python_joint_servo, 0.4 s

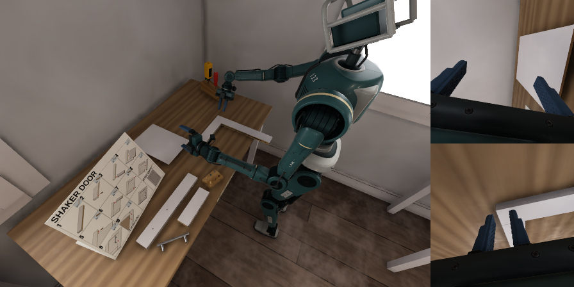R joints 54 15 -54 49 71 -75 -70, 576 -94 862, -1 42 -91, -100 -1 0, 24. L joints 4 12 7 91 63 -24 29, 590 298 948, 97 -20 -15, -11 18 -98, 110. Torso joints 491. Base. Camera 106 840 1719, 31 -58 -75, -87 -50 2
right.servo_j([0.940, 0.261, -0.942, 0.858, 1.248, -1.302, -1.215])
right.gripper.move(0.024)
left.servo_j([0.071, 0.213, 0.131, 1.583, 1.104, -0.416, 0.513])
left.gripper.move(0.110)
torso.move(0.491)
base.move(0.000, 0.000, 0.000)

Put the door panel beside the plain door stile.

right.servo_j([0.940, 0.262, -0.942, 0.861, 1.248, -1.302, -1.214])
left.servo_j([0.076, 0.150, 0.171, 1.461, 1.100, -0.281, 0.584])
